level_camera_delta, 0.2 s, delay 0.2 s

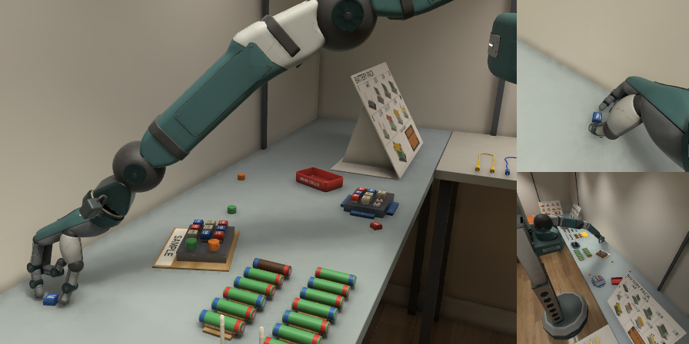R -309 409 648, -13 94 -32, -93 0 37, 19, tips 15 23 124, 15 70 126, 6 44 74. Base. Camera 426, 0 31 95, 100 -1 0

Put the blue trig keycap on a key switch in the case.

R500500500500500500488t500508500i500489500m500499500 B500500500
